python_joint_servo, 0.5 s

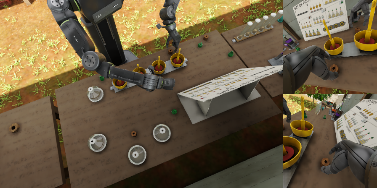R joints 65 11 -64 49 88 -60 -21, 623 9 48, -24 19 -95, 62 78 0, 29, tips 13 10 105, 13 67 105, 5 37 62, -8 34 56, -18 33 50. L joints 75 67 -103 128 29 -52 98, 461 197 48, 5 -30 -95, -99 -15 0, 29, tips 13 -11 104, 13 -69 105, 5 -37 62, -8 -34 55, -18 -33 50. Torso joints 689. Base. Camera 866 -303 841, -34 18 -92, 64 77 -8
right.servo_j([1.142, 0.199, -1.116, 0.864, 1.535, -1.040, -0.369])
right.gripper.move(0.029)
right.move_thumb(0.013, 0.010, 0.105)
right.move_index(0.013, 0.067, 0.105)
right.move_middle(0.005, 0.037, 0.062)
right.move_ring(-0.008, 0.034, 0.056)
right.move_little(-0.018, 0.033, 0.050)
left.servo_j([1.318, 1.176, -1.793, 2.232, 0.507, -0.915, 1.715])
left.gripper.move(0.029)
left.move_thumb(0.013, -0.011, 0.104)
left.move_index(0.013, -0.069, 0.105)
left.move_middle(0.005, -0.037, 0.062)
left.move_ring(-0.008, -0.034, 0.055)
left.move_little(-0.018, -0.033, 0.050)
torso.move(0.689)
base.move(0.000, 0.000, 0.000)

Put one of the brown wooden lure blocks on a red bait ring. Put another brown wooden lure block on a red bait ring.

right.servo_j([1.111, 0.168, -1.108, 0.793, 1.535, -1.010, -0.435])
right.gripper.move(0.017)
right.move_thumb(0.013, 0.018, 0.105)
right.move_index(0.013, 0.057, 0.105)
left.servo_j([1.254, 1.148, -1.804, 2.186, 0.430, -0.887, 1.754])
left.gripper.move(0.018)
left.move_thumb(0.013, -0.019, 0.104)
left.move_index(0.013, -0.060, 0.105)
left.move_ring(-0.009, -0.034, 0.055)
left.move_little(-0.017, -0.033, 0.049)
